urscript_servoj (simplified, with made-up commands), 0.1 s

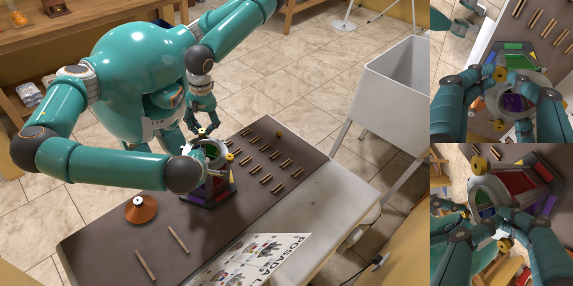R joints 114 61 -84 82 146 -85 91, 471 -89 180, -43 52 -73, 48 -56 -68, 0, tips 0 -5 144, 12 3 146, -12 4 145. L joints 145 45 -97 110 -56 74 113, 368 -6 188, 0 0 -100, 89 45 0, 15, tips 0 16 145, 12 -16 146, -12 -15 146. Torso joints 429. Base. Camera 847 -362 777, -51 44 -74, 65 76 0
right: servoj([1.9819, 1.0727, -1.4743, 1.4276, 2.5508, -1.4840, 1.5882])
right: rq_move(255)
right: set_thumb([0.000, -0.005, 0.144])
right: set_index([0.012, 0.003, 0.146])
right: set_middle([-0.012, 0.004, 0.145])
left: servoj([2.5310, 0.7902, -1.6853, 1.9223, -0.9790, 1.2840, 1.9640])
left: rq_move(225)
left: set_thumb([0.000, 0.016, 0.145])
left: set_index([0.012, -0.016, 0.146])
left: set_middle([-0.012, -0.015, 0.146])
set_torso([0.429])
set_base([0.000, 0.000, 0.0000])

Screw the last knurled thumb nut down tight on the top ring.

right: servoj([1.9822, 1.0735, -1.4769, 1.4346, 2.5444, -1.4780, 1.5910])
right: set_thumb([0.000, -0.001, 0.143])
right: set_index([0.012, 0.001, 0.145])
right: set_middle([-0.012, 0.002, 0.145])
left: servoj([2.4588, 0.7953, -1.5928, 1.9205, -1.0277, 1.3462, 1.4975])
left: rq_move(255)
left: set_thumb([0.000, 0.005, 0.141])
left: set_index([0.012, -0.009, 0.144])
left: set_middle([-0.012, -0.008, 0.144])
set_base([0.000, 0.000, -0.0001])
